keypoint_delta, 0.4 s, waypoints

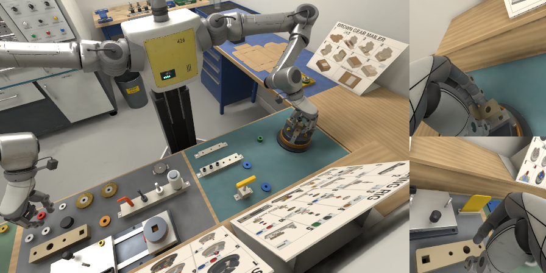R -530 563 195, 1 100 0, -28 0 -96, 10, tips 16 33 135, 17 71 136, 7 47 81, -11 43 71. L 376 610 561, 0 100 0, -82 0 57, 17, tips 16 -33 134, 26 -66 135, 7 -66 135, -11 -47 60. Camera 732, -5 75 66, 100 6 0

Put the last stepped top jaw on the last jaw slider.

R500500500501500505499500496t500500500i500500500m500500500r500500500 L497504499514501492490501509t496481494i498509497m499508496r500501500
